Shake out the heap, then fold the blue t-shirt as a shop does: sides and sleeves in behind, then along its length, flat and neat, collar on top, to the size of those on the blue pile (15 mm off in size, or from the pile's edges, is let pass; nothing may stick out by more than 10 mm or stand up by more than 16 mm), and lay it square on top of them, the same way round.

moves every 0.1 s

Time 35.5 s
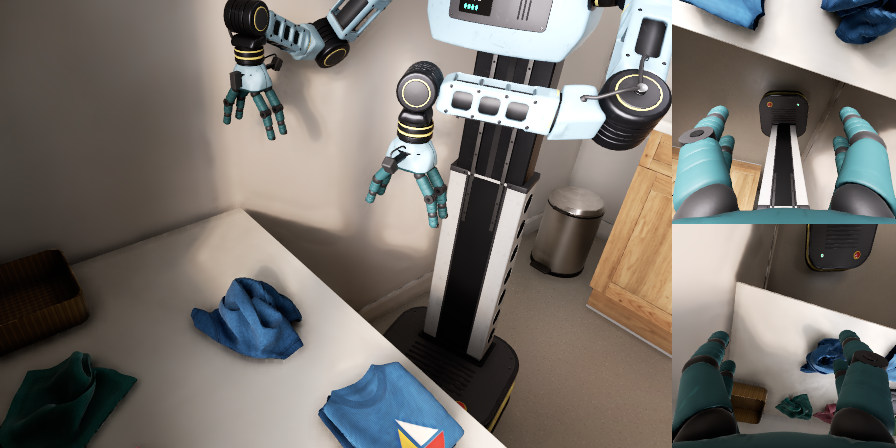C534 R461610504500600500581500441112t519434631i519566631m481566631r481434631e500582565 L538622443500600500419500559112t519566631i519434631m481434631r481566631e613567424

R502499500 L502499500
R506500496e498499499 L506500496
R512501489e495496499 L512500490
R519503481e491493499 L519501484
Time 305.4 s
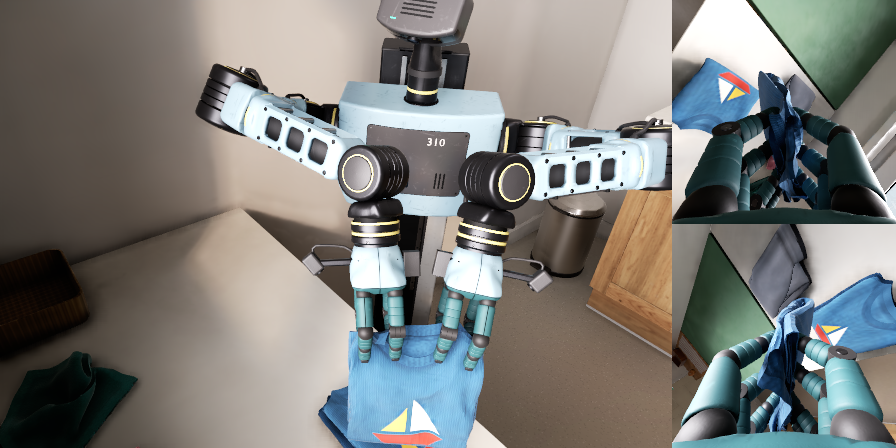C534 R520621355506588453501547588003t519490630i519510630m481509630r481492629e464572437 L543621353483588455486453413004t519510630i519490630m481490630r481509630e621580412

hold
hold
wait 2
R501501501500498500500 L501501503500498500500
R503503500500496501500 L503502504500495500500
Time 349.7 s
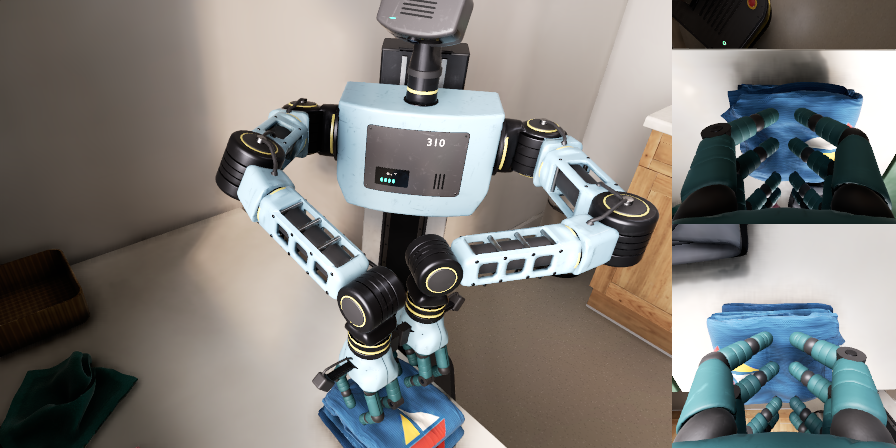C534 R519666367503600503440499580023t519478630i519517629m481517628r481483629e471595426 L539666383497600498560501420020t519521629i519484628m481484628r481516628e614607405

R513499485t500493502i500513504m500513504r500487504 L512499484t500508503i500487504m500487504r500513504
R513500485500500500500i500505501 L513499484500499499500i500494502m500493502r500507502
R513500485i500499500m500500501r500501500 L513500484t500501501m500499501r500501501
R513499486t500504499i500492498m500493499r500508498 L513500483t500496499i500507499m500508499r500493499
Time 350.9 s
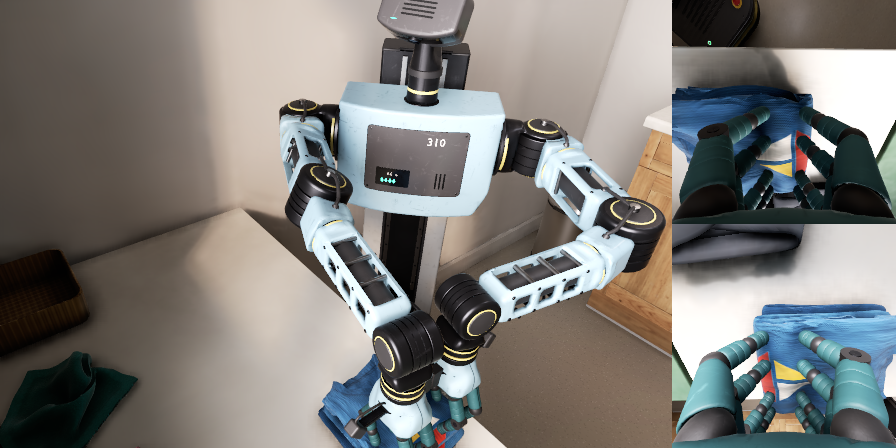C534 R529672355503600503440499580030t519477631i519523631m481523631r481477631e499608424 L549673370497600499561500421030t519523631i519477631m481477631r481522631e618610406

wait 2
Rm500501500 Lr500501500
Lt500500499i500499500m500499500
hold
R499502502
L500502501
Lm500498500r500502500
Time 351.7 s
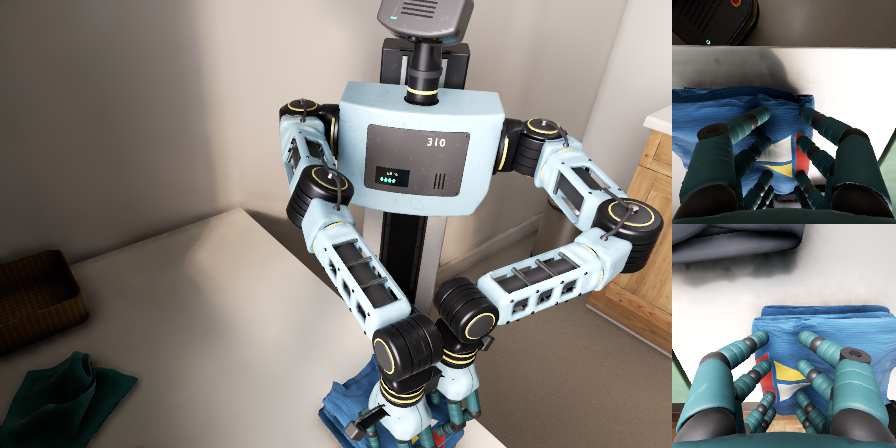C534 R529673355502600503440499580030t519477631i519523631m481523631r481477631e499609424 L548674370497600498561500421029t519523630i519478631m481478631r481522631e617611406

R499502502 L500503501
Rm500501500 Lt500500501i500498501
R499503502
Rr500499500 Lm500498501
Ri500501501 L500503501
Li500498500
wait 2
R500503502 Lt500501500m500498501
Lr500501501
Rm500502501
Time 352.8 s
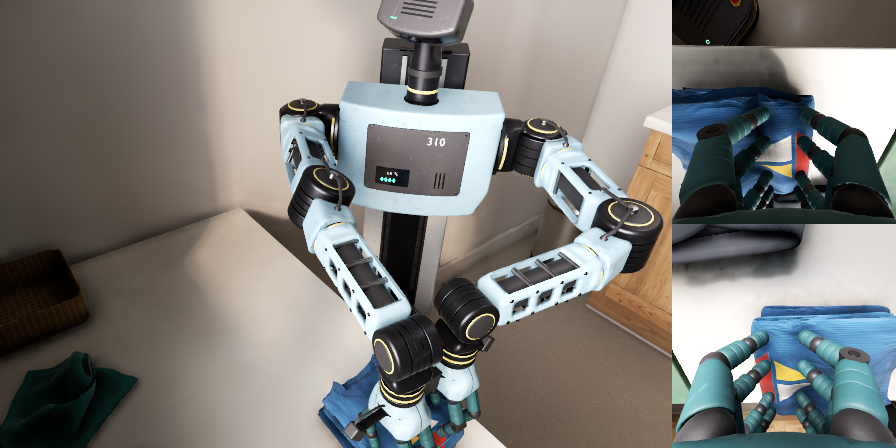C534 R529673355502600503440499580030t519477631i519523631m481523631r481477631e500609424 L549674370497600498561500421029t518523631i519477631m481477631r481523631e617611406

hold
hold
Ri500502500 Lt501501501
Lm500498501
R499502502 L500504501i500497501
L500503501t500501500
R499503502r500499501 Lm500498501
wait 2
Li500498501m500498501
Ri500502501
Rt500501500
Lr500501500
hold
Rr500500499 Lt499501500
Rm500502500
hold
Rr500499500 Lr500502500
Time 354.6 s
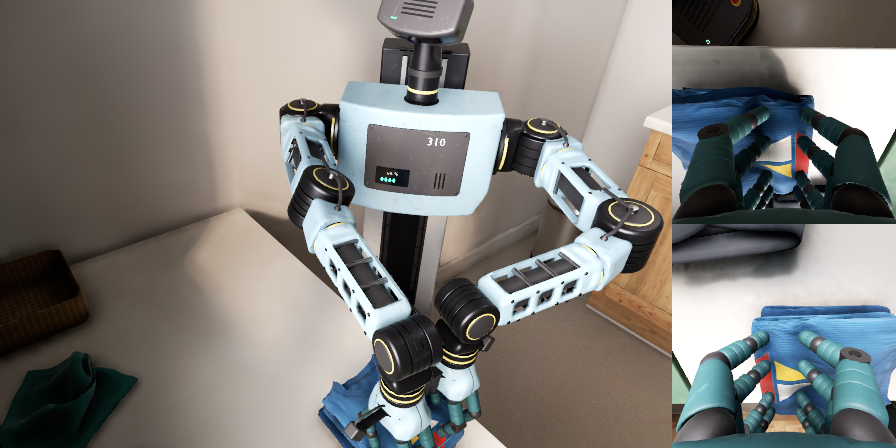C534 R529673355502600503440499580030t519477631i519523631m481523631r481477631e500609424 L549674370497600498561500421030t518524631i519477631m481477631r481524631e617611406

Rt500499500
hold
Lt501500500
Lr500501500
Rr500499501 Lm500498500
hold
Li500498500
hold
hold
Li500497500
Rm500501501
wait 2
Li500498501r500500501
Rm500502501
Rr500500499
Lm500498501
hold
Rt500501500 Lr500501500
Rm500502500r500500501
Lt499500501
hold
Li500499501
Ri500503501
hold
Rt500499500r500499500 Lt501500500
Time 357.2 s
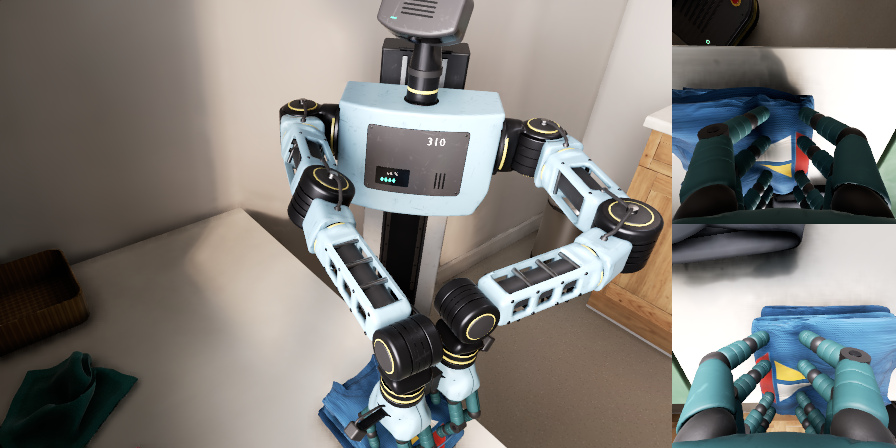C534 R529673355502600503440499580030t519477631i519523631m481523631r481477631e500609424 L549674369497600498561500421029t519523631i519477631m481477631r481523631e617611406

hold
Lt501501499
Rt500500501i500502501 Lr500502500
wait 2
Lr500501500
hold
Li500498500
hold
Lt500500501
Rt500500499
R499501502 L499502501
R499496502 L499497501
R499490503 L499490502r500501501
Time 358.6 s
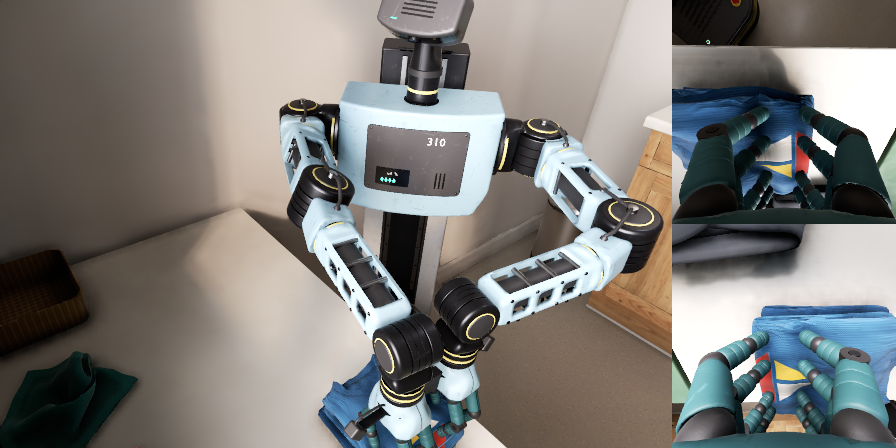C534 R529673355502600503440499580030t519477631i519523631m481523631r481477631e499609424 L549674369497600498561500421030t519523631i519477631m481477631r481523631e617611406

R498483504i500502500 L499483503t499500500
R497477505 L498477504
R496474507i500500499m500499500 L497474506i500501500m500500499r500499500
R494473509i500499500 L495473509m500501500
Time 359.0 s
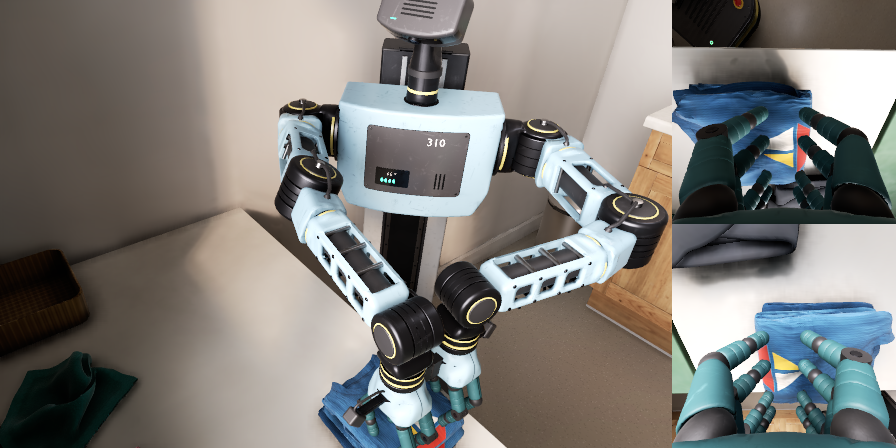C534 R529666356503600503440499580031t519477631i519525631m481524631r481477631e495604423 L548666371497600498561500421031t518523631i519476631m481476631r481524632e618608406

R492475511i500498500 L494475511t501500500m500501500
R490477512501500499500 L492477512499501500500m500501500
R489480514 L491479514
R488482516 L489482516
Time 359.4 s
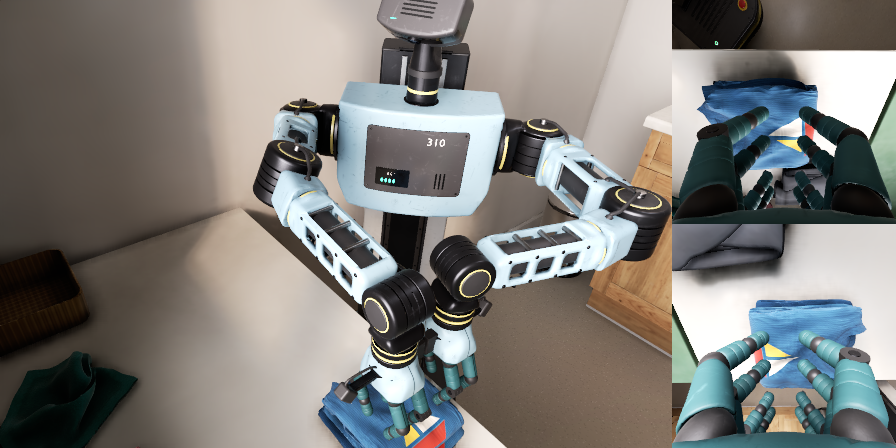C534 R526658359503600503440500580030t519477631i519523631m481523631r481477631e486597424 L545659374497600497560500420030t519523631i519477631m481476631r481524632e617604406

R487486517 L489485517
R486489517 L489488518
R487492515 L490491516
R489494514 L491494515
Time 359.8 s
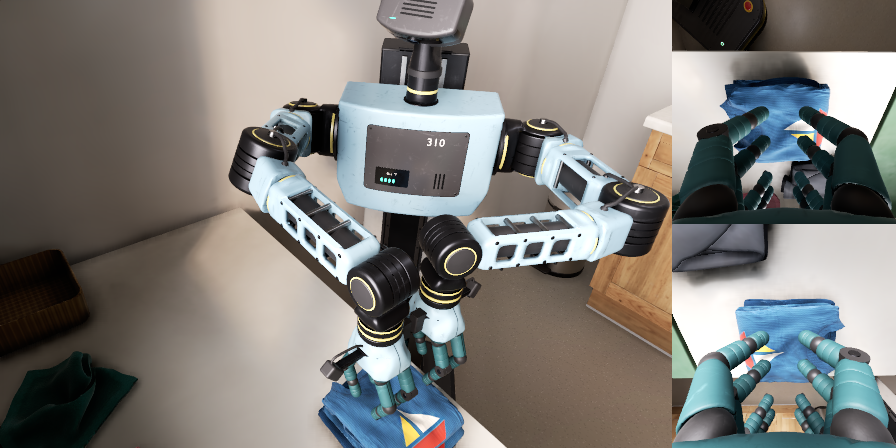C534 R521655364503600503440500580030t519477631i519523631m481523631r481477631e477592425 L542655380497600497560499420030t519523631i519477631m481476631r481524632e616602406

R493496510 L494496510500500501500
R496498506 L497498506
hold
hold
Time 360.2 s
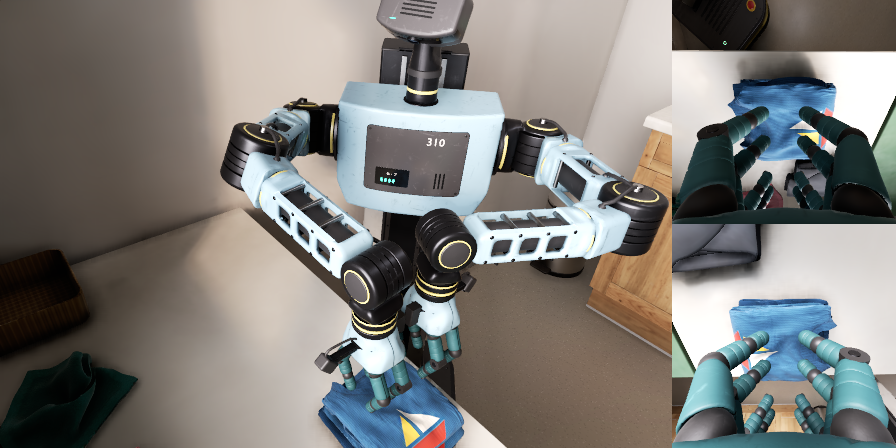C534 R520654366503600503440499580030t519477631i519523631m481523631r481477631e473591426 L541654381496600497560500420030t519523631i519477631m481476631r481524632e616602406

hold
R501501500 L505500503499500501500t500494500i500505500m500506500r500494500
R502503499 L511501505499500502500
R504505497 L517503507498500503500t500498499i500502499m500502499r500497499
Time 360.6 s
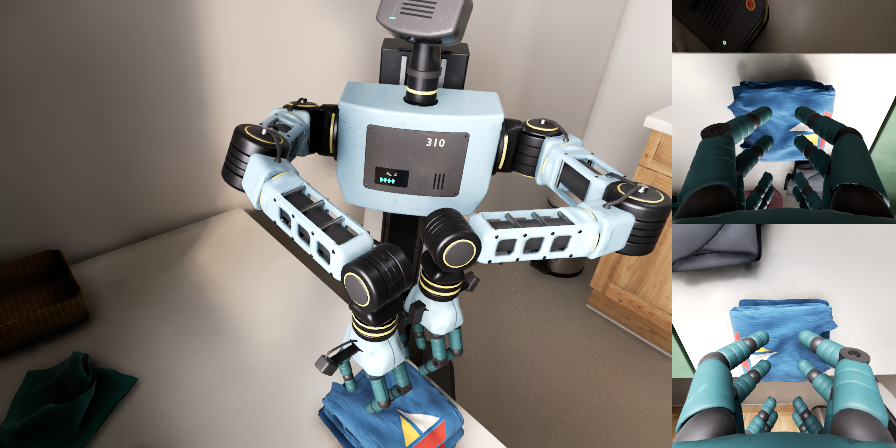C534 R520655365503600504440499580030t519477631i519523631m481523631r481477631e474592426 L542654382495600496560500420022t519518631i519480631m481481631r481519632e618602406

R505507496 L520504508497500504500t500494498i500510497m500509497r500490497
R505508496499500500500 L522506508497500504500t500499500i500502500m500501500r500499500
R504509496 L522507509497500504500
R504510496 L521510509497500505500m500498501r500503501
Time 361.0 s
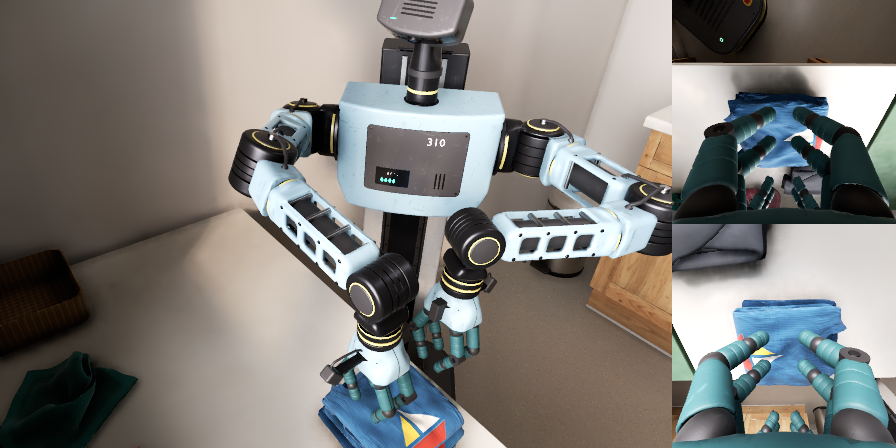C534 R522657364503600503440500580030t519477631i519523631m481523631r481477631e477593425 L549656384491599493560500420016t519516631i519484630m481484631r481516631e627604409

R505512496 L521513508496500505500
R505513496 L519516507496500505500
R505514497 L518517507496500505500
R504515497 L515520506496500505500
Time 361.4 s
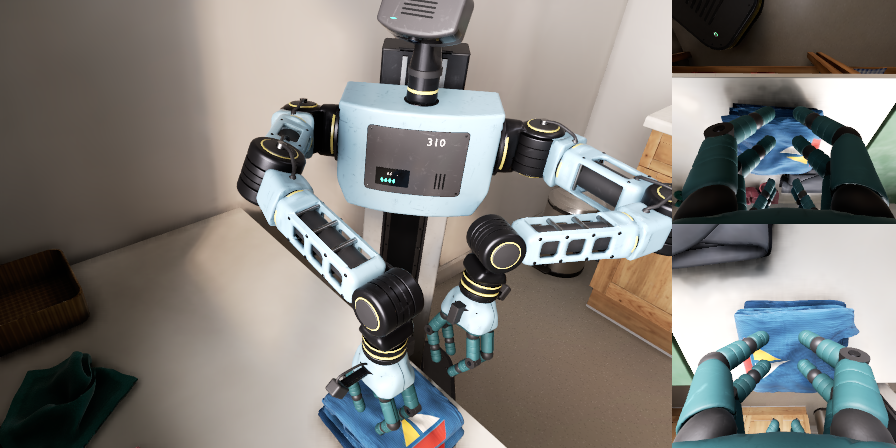C534 R524662362503600503440500580030t519477631i519523631m481523631r481477631e480596424 L556662387484598488560500420018t519517631i519483631m481483631r481517631e637607413

R502516497499500500500 L513521505496500506500
R502516498 L510523504496500505500
R502516499 L508524503496500505500
R502515499 L505524503497500505500
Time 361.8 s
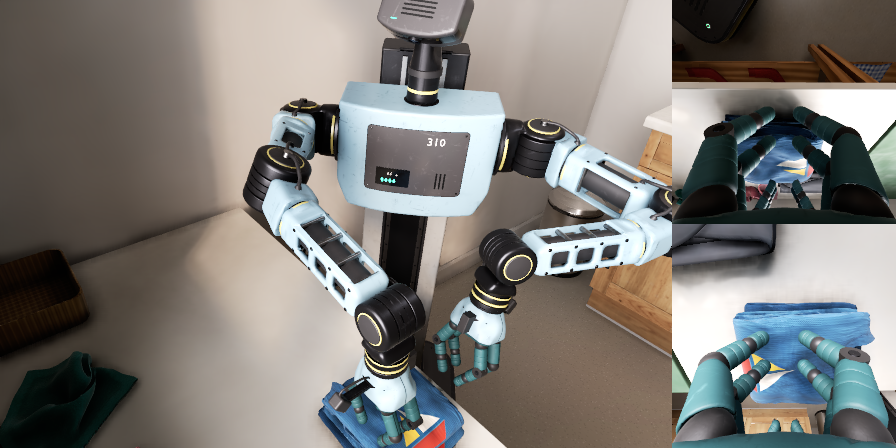C534 R525668361503600503440500580030t519477631i519523631m481523631r481477631e482600424 L559670387478596483560500420018t519517631i519483631m481483631r481517631e644611417

R501515500 L503524502497500505500e508508507
R500513500 L502522502497500504500
R500511501 L501519501497500503500
R500507501 L500512500
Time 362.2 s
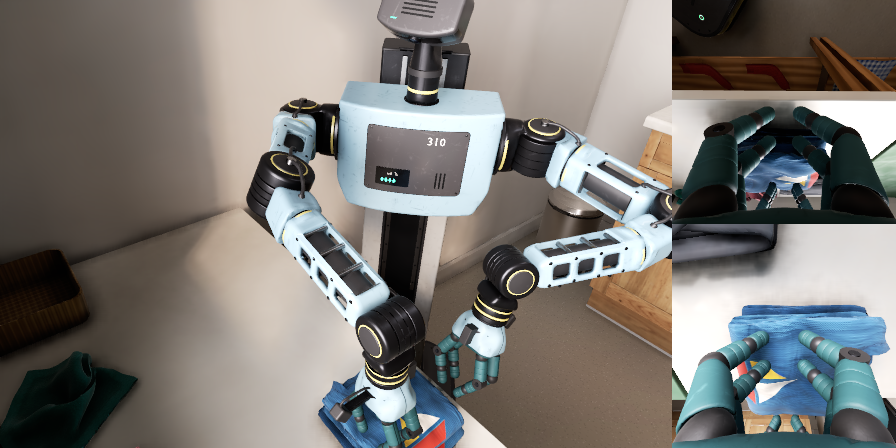C534 R525672360503600502440500580030t519477631i519523631m481523631r481477631e483602423 L560677388473594480560500420018t519517631i519483631m481483631r481517631e647613420

L498506499
R499501501t500500501 L497502499
R499501501 L495500498
R499502501 L495499498
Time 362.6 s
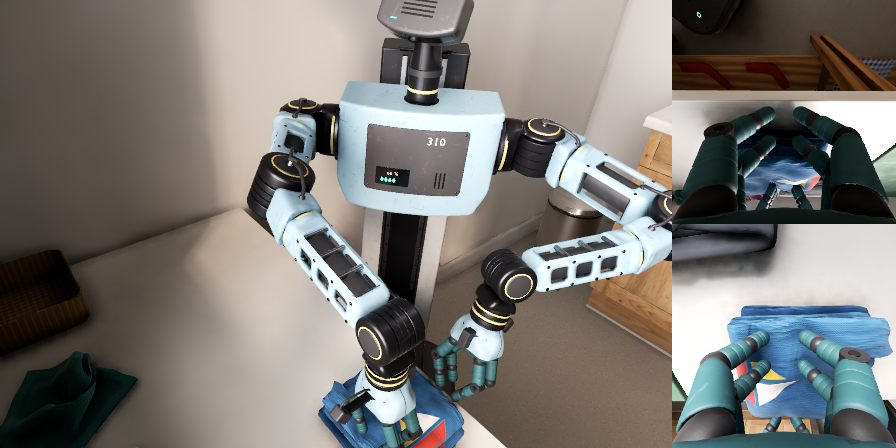C534 R525673360503600502440500580029t519477631i519523631m481523631r481477631e483603423 L559678387473594480560500420018t519517631i519483631m481483631r481517631e647614419

Rt500499500r500501500 L495499497
L495499497
Ri500500499 L495500497
L495500498
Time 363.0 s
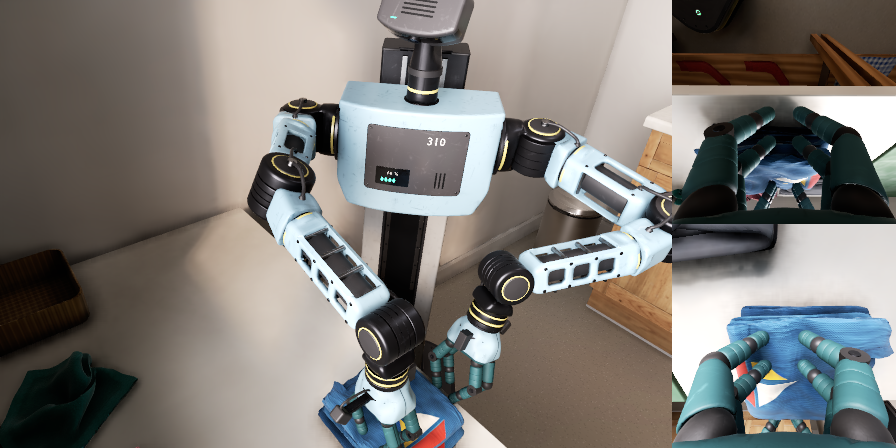C534 R525673360503600502440500580029t519477631i519523631m481523631r481477631e483603423 L557678386473594480560500420018t519517631i519483631m481483631r481517631e645614418

Rm500499499 L495500498
Rr500499500
L497499499
hold
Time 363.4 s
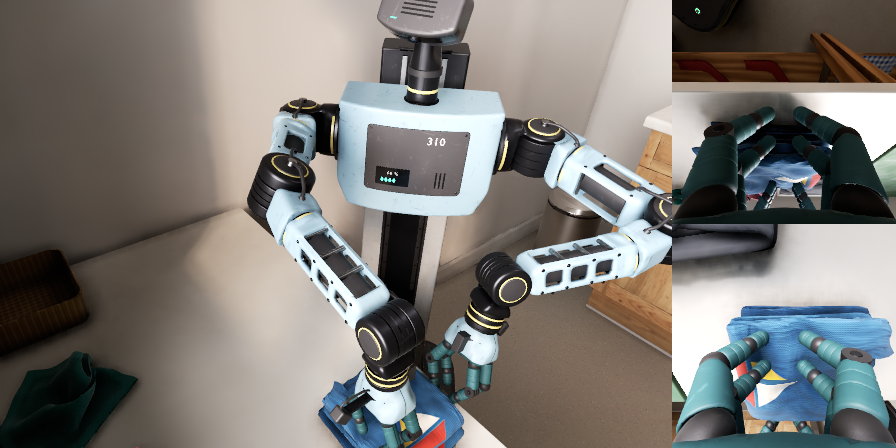C534 R525673360503600502440500580030t519477631i519523630m481523631r481477631e483603423 L556678385473594480560500420018t519517631i519483631m481483631r481517631e644615417

Ri500501501
hold
Rm500500501
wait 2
Rt500499500
hold
L498500500
hold
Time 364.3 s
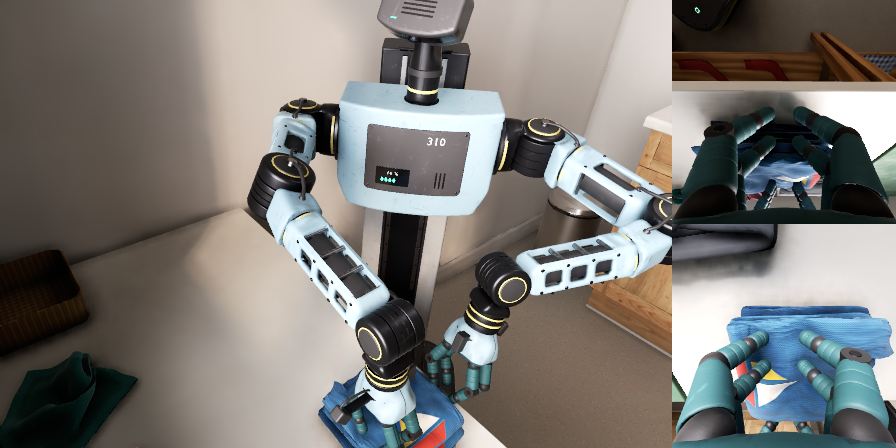C534 R525673360503600502440500580030t519477631i519523631m481523631r481477631e483603423 L556678385473594480560500420018t519517631i519483631m481483631r481517631e644615417

hold
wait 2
L501499502
Rt500499501 L503498504500499501500
Rm500500499 L505497505
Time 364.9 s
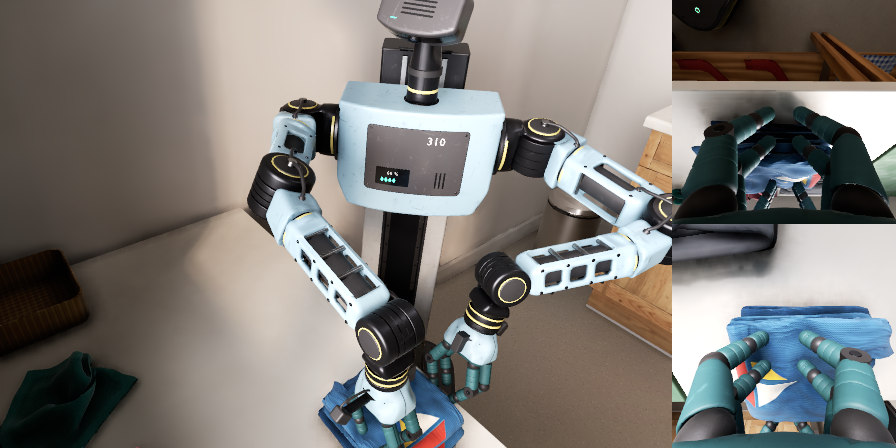C534 R525673360503600502440500580030t519477631i519523631m481523631r481477631e483603423 L556678385473594480560500420018t519517631i519483631m481483631r481517631e644615417

L506496506t500506500i500494500m500494500r500506500
Ri500500501 L505492505501500498500
L504486503502500497500
L501481501503500495500r500502500
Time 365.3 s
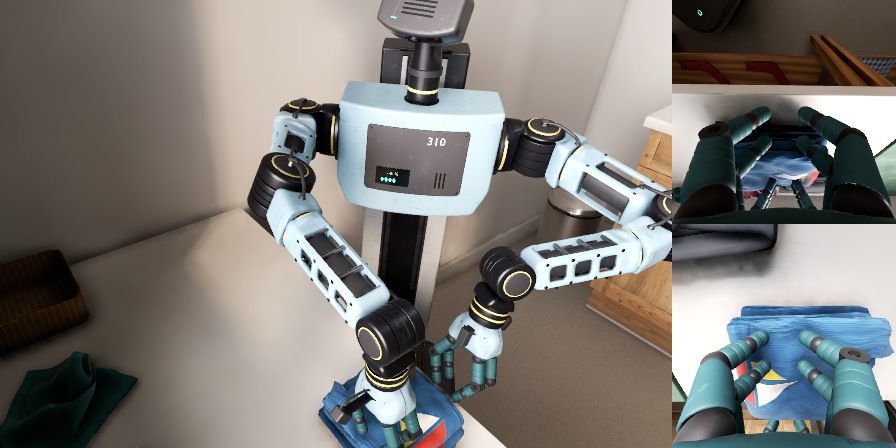C534 R525673360503600502440500580030t519477632i519523632m481523630r481477631e483603423 L558676386474594480561500421028t519522631i519478631m481478631r481523631e645614418

L500478500504500495500
Rm500500501 L497477498504500494500
Ri500500499 L495477496505500493500
L492479493505500493500
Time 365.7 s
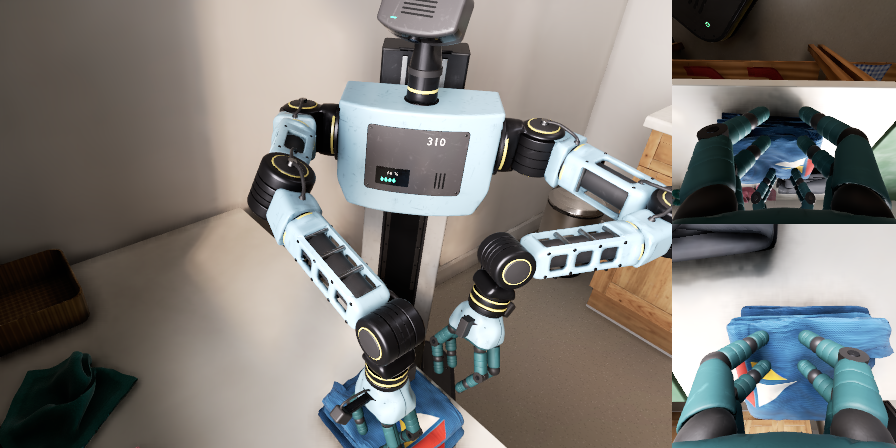C534 R525673360503600502440500580030t519477632i519523632m481523631r481477631e483603423 L558668386480597485561500421030t519523631i519477631m481477631r481523631e642610416

L489482491506500492500
Rt500499500 L486485488505500493500
Rm500499500r500499500 L483487486505500493500
Rt500499499 L481490484505500493500
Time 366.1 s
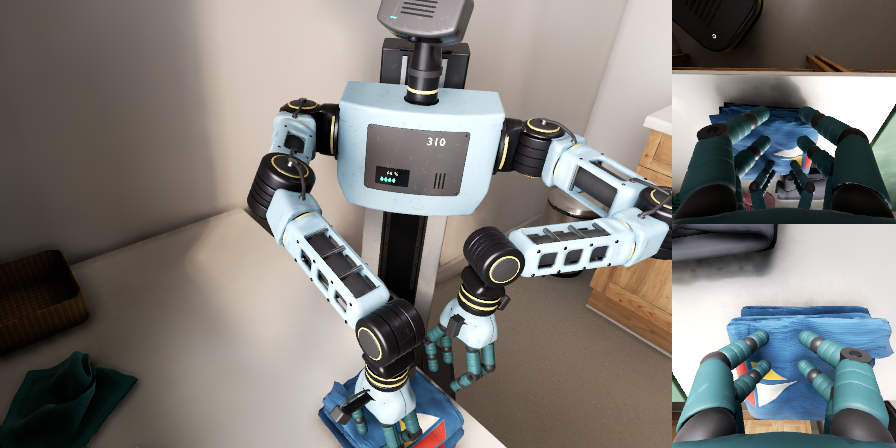C534 R525673360503600502440500580030t519477631i519523631m481523631r481477631e483603423 L554663382488599491561500421030t519523631i519477631m481477631r481523631e633607411

L480493484505500494500
L481496484504500494500
L483498486502500496500
Ri500501501 L489499491501500497500
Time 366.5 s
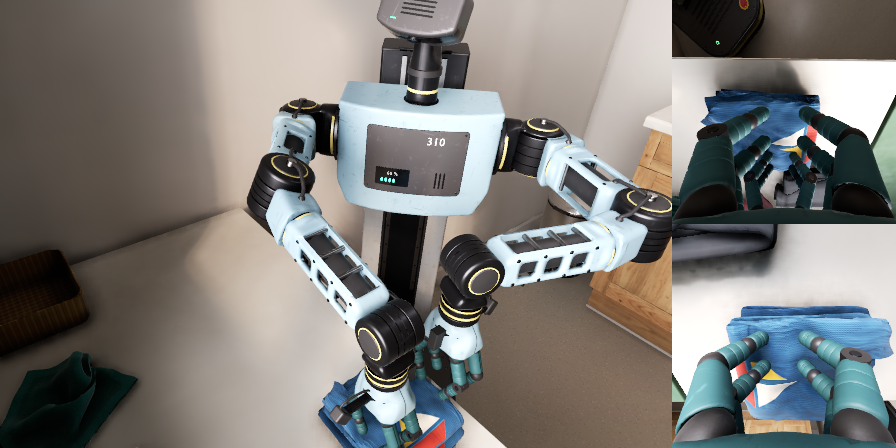C534 R525673360503600502440500580030t519477630i519523631m481523631r481477631e483603423 L548661376495600497561500421030t519523631i519477631m481477631r481523631e622606407

Rt500499501 L494500496
hold
hold
hold
Rm500500499 L500502500
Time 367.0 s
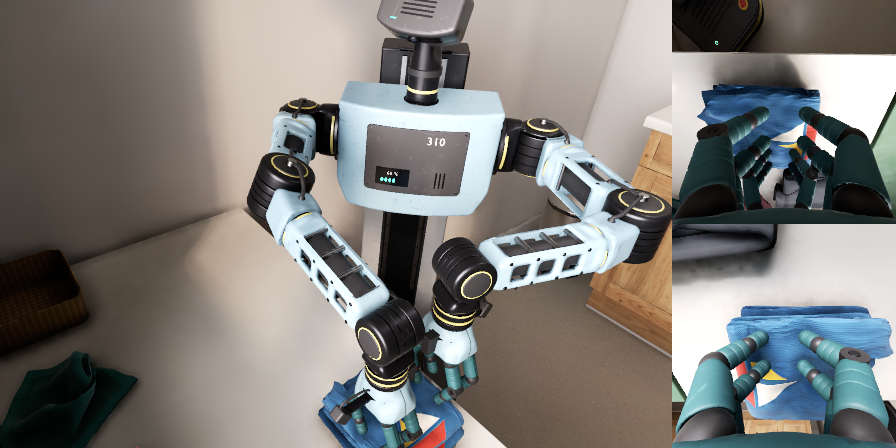C534 R525673360503600502440500580030t519477631i519523631m481523631r481477631e483603423 L547661375496600497561500421030t519523631i519477631m481477631r481523631e619606406

L499505499
L499509497
L499511497
Ri500501500r500500501 L499512496
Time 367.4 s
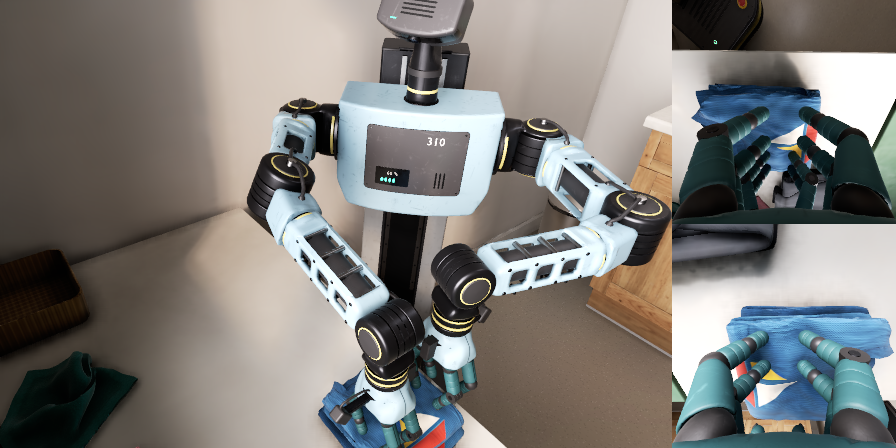C534 R525673360503600502440500580030t519477631i519523631m481523630r481477631e483603423 L546663374497600497561500421030t519523631i519477631m481477631r481523631e619607406

Rm500500501 L499513496
L498513495
L498514496500501500500
L498513496
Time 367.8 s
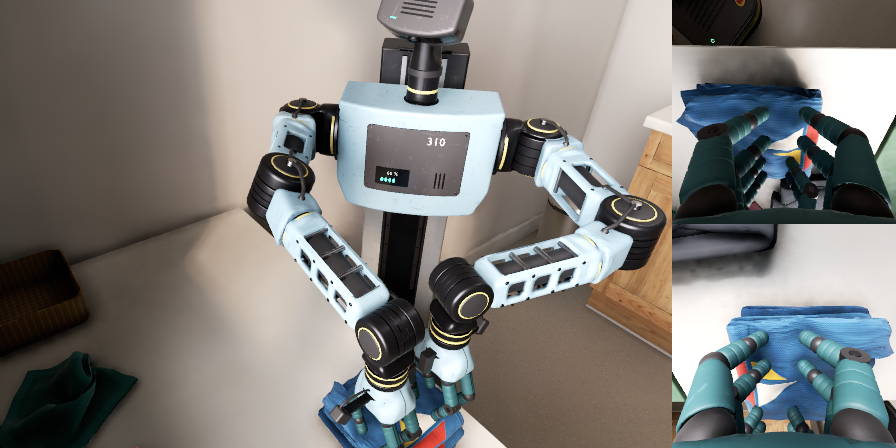C534 R525673360503600502440500580030t519477631i519523631m481523631r481477632e483603423 L546668372497600497561500421030t519523631i519477631m481477631r481523631e617609406

Rt500500501r500500499 L499512496
L499511496500500499500
L499509497
Rt500499500
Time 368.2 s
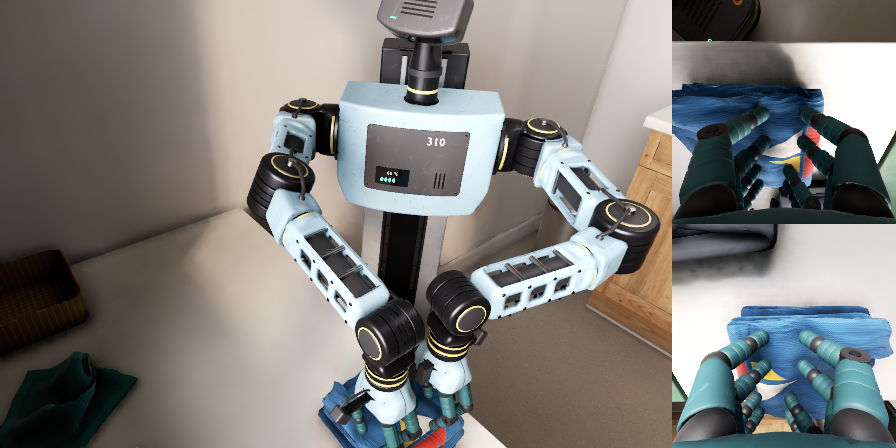C534 R525673360503600502440500580030t519477632i519523631m481523631r481477631e483603423 L546673371497600498560500420030t519523631i519477631m481477631r481523631e616611406

hold
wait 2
Rt500499500 L500501500t499501500
hold
hold
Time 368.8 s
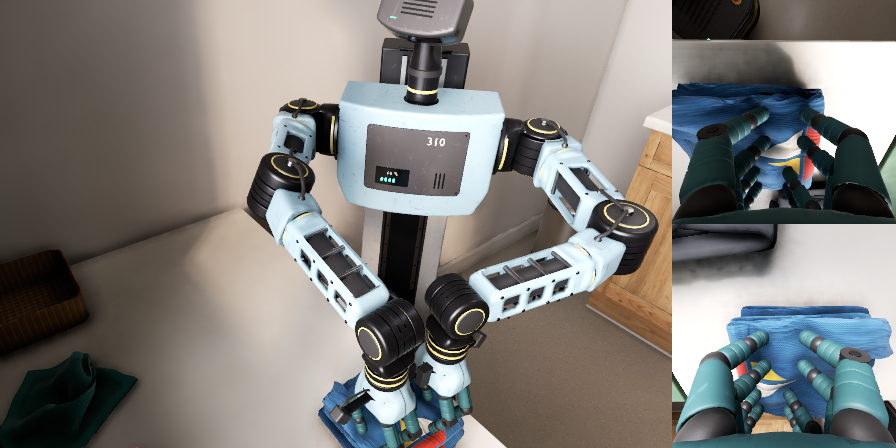C534 R525673360503600502440500580030t519477631i519523631m481523631r481477631e483603423 L546673371497600498560500420030t518523631i519477631m481477631r481523631e615611406

Rt500499500r500499501 L500500501
hold
R500501501 L500500500
R501500500m500500499 L500501499
L501501498t501500500
R501501499
R501501499 L502500498
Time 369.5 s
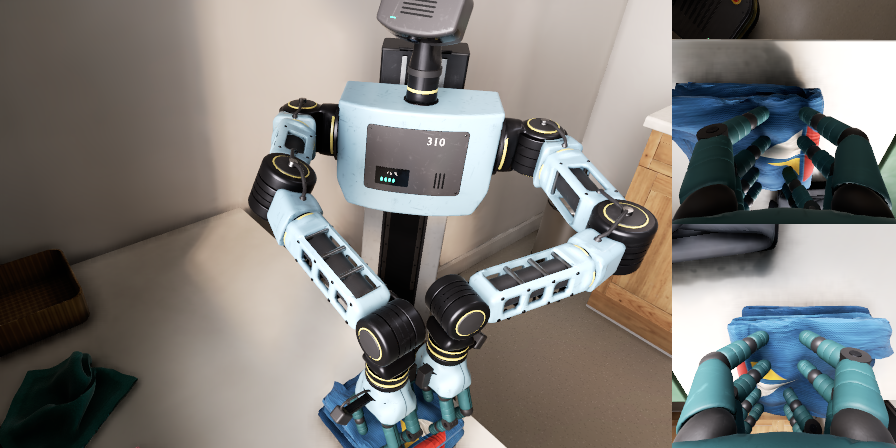C534 R525673360503600502440500580031t519477631i519524631m481523631r481477631e484603423 L546673370497600498560500420030t519523631i519477631m481477631r481523631e615611406

R501500499i500500499 L502501498
R501500499 L502501498
R501501499i500499500 L501501498t500501501
R501501499r500500499 L501500499
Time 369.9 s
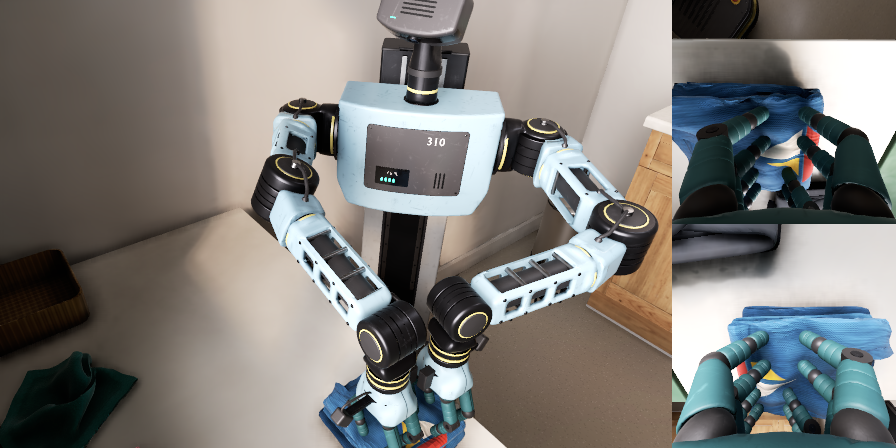C534 R525673359503600502440500580030t519477631i519523630m481523630r481477632e485604423 L546674369497600498560500420030t519523631i519477631m481477631r481523631e615611406

R501501500m500499501 L501500499
hold
Lt500502500
hold
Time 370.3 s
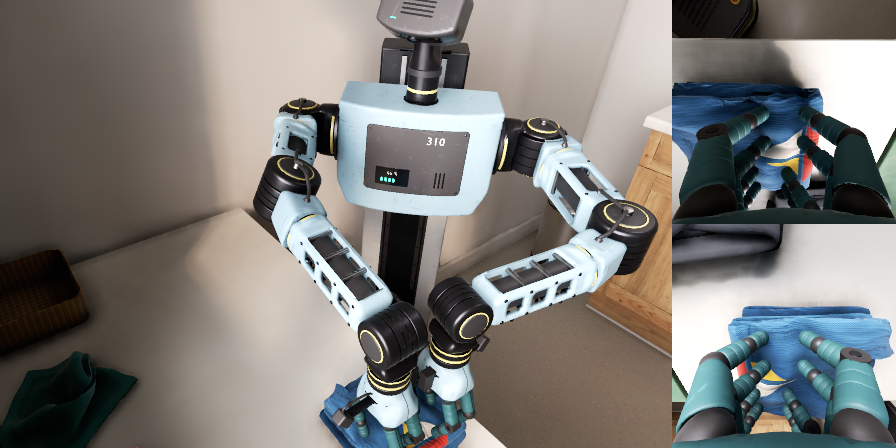C534 R526673359503600502440500580030t519477631i519523631m481523631r481477631e486604423 L546673369497600498560500420030t519523631i519477631m481477631r481523631e615611406

Lt499502500
hold
Rr500500501 Li500501501
Rt500500499 Lt500501500
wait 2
Rt500500501
Li500500499
Rr500499500
hold
Ri500500501
Lt501500500
R500498501t500499500m500500499 L500498501
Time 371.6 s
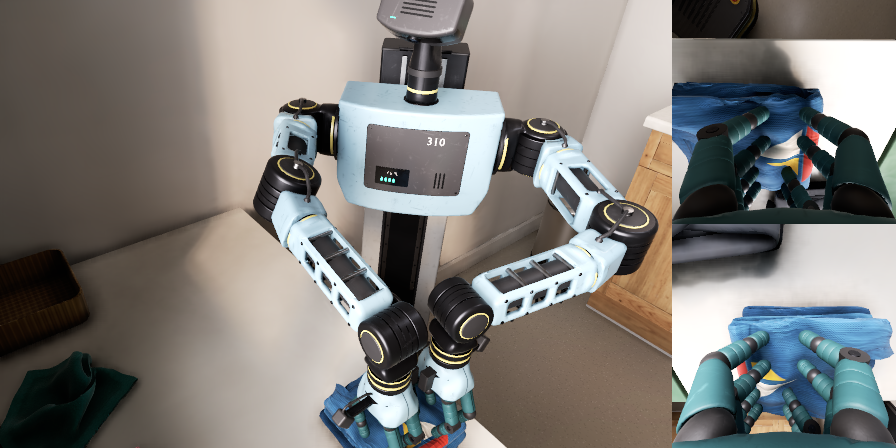C534 R526673359503600502440500580030t519477631i519523632m481523631r481477631e486604423 L546673369497600498560500420030t519523631i519477631m481477631r481523631e615611406

R500492501 L500492501
R500486501 L500486501
R499480502 L499480502
R498476503t500495500i500505499m500505500r500495500 L499476504t499505500i500495500m500495500r500505500
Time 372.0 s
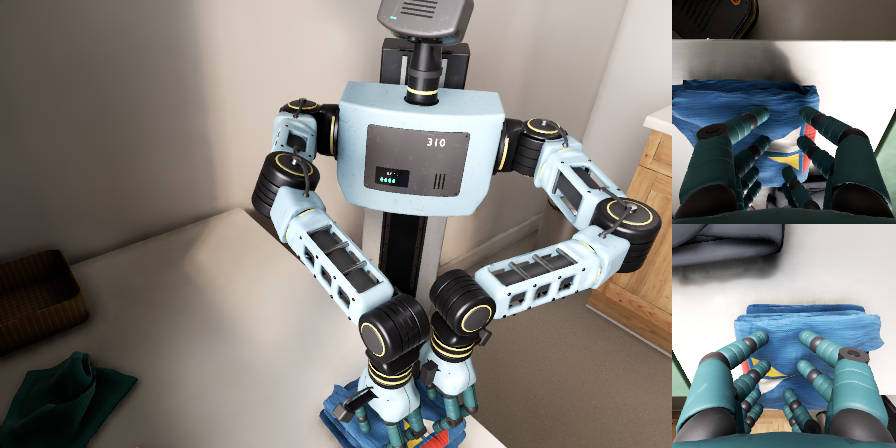C534 R526668359503600502440500580031t519476631i519523632m481523630r481476631e485602423 L546669369497600498560500420031t519524631i519477631m481477631r481523631e616610406

R498474504 L498474506
R497474504t500492500i500509500m500509501r500492500 L498474507500500501500t500509500i500491500m500491500r500509500
R497475505t500491500i500509500m500510501r500491500 L497475508t500509500i500491500m500491500r500509500
R496477505t500492500i500508500m500509500r500492500 L497477509t500508500i500492500m500492500r500509500
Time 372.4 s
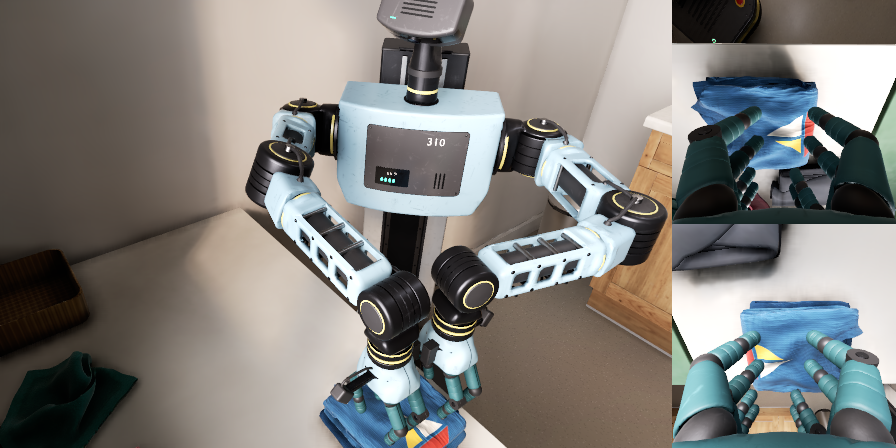C534 R525661360503600502440500580047t519468631i519531631m481531631r481469631e483597424 L546661371497600497560500420047t519532631i519469631m481469631r481531631e617606406

R495479506t500489500i500512500m500512500r500488500 L496478511t500511500i500488500m500488500r500512500
R494481507t500493500i500508500m500508500r500492500 L495481513t500507500i500491500m500491500r500509500
R493484508t500487500i500514500m500514500r500486500 L495483515t500513500i500486500m500486500r500514500
R493487509t500493500i500508500m500508500r500492500 L495486515t500507500i500492500m500492500r500508500
